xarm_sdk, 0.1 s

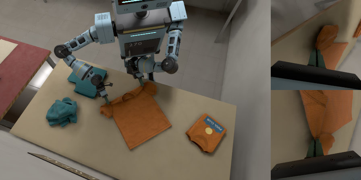R 390 -336 25, 61 21 -77, 72 25 64, 3. L 281 -35 26, 60 22 -77, 72 26 64, 3. Base. Camera 935 -174 1239, -45 5 -89, 18 98 -3
right.set_servo_cartesian([389.7, -336.2, 25.1, 140.0, 0.2, 108.9])
right.set_gripper_position(27)
left.set_servo_cartesian([280.8, -34.5, 26.0, 140.0, -0.2, 109.8])
left.set_gripper_position(26)
base.move(0.0, 0.0, 0.0)

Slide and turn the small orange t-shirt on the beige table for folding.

right.set_servo_cartesian([389.7, -336.4, 25.1, 140.0, 0.1, 108.8])
right.set_gripper_position(7)
left.set_servo_cartesian([280.7, -34.4, 26.1, 140.0, -0.3, 109.8])
left.set_gripper_position(15)
base.move(0.1, 0.2, 0.0)
